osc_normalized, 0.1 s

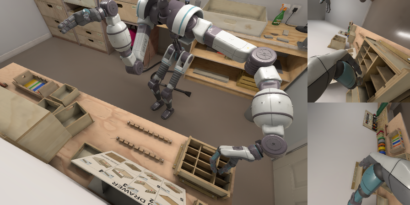R 731 -37 538, 72 69 8, 67 -67 -32, 119, tips 21 -14 152, 30 130 154, 6 130 155. L 608 848 114, 57 11 -81, -32 94 -10, 8, tips 21 -44 153, 30 -74 154, 6 -71 154. Base. Camera 982 757 849, -46 -44 -77, -71 70 3

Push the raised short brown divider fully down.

[0.000, 0.000, 0.000, 0.000, 0.000, 0.000, -1.00, 0.000, 0.000, 0.000, 0.000, 0.000, 0.000, 0.000, 0.000, 0.000, 0.003, 0.013, 0.004, 0.035, 0.011, 0.000, 0.98, 0.000, -0.009, 0.000, 0.000, 0.012, 0.001, 0.000, 0.013, 0.000, 0.000, 0.000, 0.000]
